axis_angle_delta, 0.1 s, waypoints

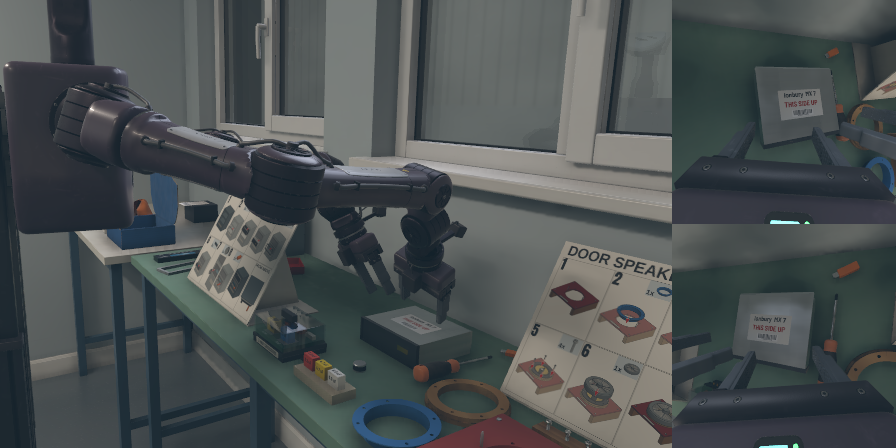R 645 -253 123, 30 39 -87, 32 -90 -29, 80. L 627 -118 119, 39 -29 -87, -8 -96 28, 80. Base. Camera 17 -1122 498, 44 88 -20, 90 -44 2

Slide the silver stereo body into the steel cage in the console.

right position: 1.8 0.8 -4.6; gripper: 8.0
left position: 2.0 -0.4 -4.2
base: 0.0 0.0 0.0
